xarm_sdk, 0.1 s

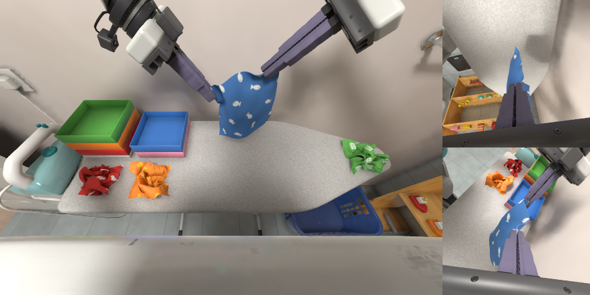R 452 -101 1185, 10 64 -76, 86 33 39, 2. L 450 28 1129, 0 -60 -80, 100 0 0, 2. Base. Head 0 55. Camera 142 0 1344, 57 0 -82, 0 -100 0
right.set_servo_cartesian([452.4, -101.0, 1185.2, 152.6, -31.3, 126.3])
right.set_gripper_position(13)
left.set_servo_cartesian([449.9, 27.6, 1128.5, 179.8, 36.9, 90.1])
left.set_gripper_position(13)
base.move(0.0, 0.0, 0.0)
head.move(0.0, 54.9)

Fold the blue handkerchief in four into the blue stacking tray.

right.set_servo_cartesian([453.6, -106.8, 1179.4, 153.6, -39.1, 121.8])
right.set_gripper_position(0)
left.set_servo_cartesian([451.9, 32.6, 1136.2, 179.8, 30.9, 90.1])
left.set_gripper_position(0)
base.move(0.2, -0.1, 0.0)
